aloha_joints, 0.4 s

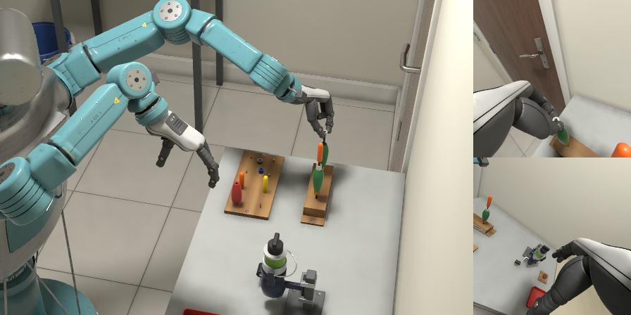R joints 135 9 -81 77 82 -97 67, 567 3 326, 0 0 -100, 100 0 0, 96, tips 15 -12 123, 21 106 124, 4 106 125. L joints -43 140 48 72 77 -63 112, 726 415 174, 40 -15 -91, -34 -94 0, 1, tips 16 -35 125, 16 -57 126, 7 -44 65. Torso joints 167. Camera 1115 -1017 1374, -30 69 -66, 91 40 1
[-0.745, 2.435, 0.844, 1.250, 1.338, -1.099, 1.961, 0.01, 0.016, -0.035, 0.125, 0.016, -0.057, 0.126, 0.007, -0.044, 0.065, 2.365, 0.149, -1.408, 1.345, 1.423, -1.684, 1.178, 1.00, 0.015, -0.012, 0.123, 0.021, 0.106, 0.124, 0.004, 0.106, 0.125, 0.167]

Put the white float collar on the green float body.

[-0.785, 2.441, 0.831, 1.250, 1.314, -1.064, 2.000, 0.00, 0.017, -0.042, 0.123, 0.017, -0.050, 0.124, 0.007, -0.044, 0.065, 2.365, 0.149, -1.408, 1.345, 1.423, -1.685, 1.178, 1.00, 0.015, -0.012, 0.123, 0.021, 0.106, 0.124, 0.004, 0.106, 0.125, 0.167]
